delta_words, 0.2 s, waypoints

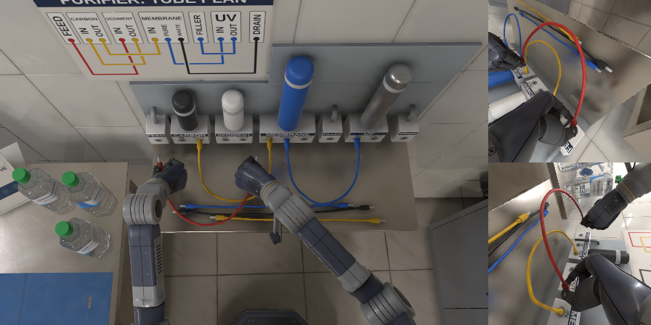R 25 1087 355, 14 70 70, -98 0 20, 1, tips 15 35 124, 17 57 125, 6 45 62, -10 43 55, -22 42 51. L -220 1088 350, -48 59 66, -86 -47 -21, 1, tips 14 -36 124, 16 -58 125, 7 -45 63, -10 -43 56, -22 -42 51. Base. Camera 1212, 0 95 32, 100 0 0

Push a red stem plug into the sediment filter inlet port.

R left 72 down 15 away 34 tipnear 1 ccw 12 close 1t503526489i504474487m500499501r500500501l501499501 L left 16 down 15 away 36 tipnear 4 cw 12 tipleft 3 close 1t504471487i506528486m500501501r500501500l500500500 B500500500
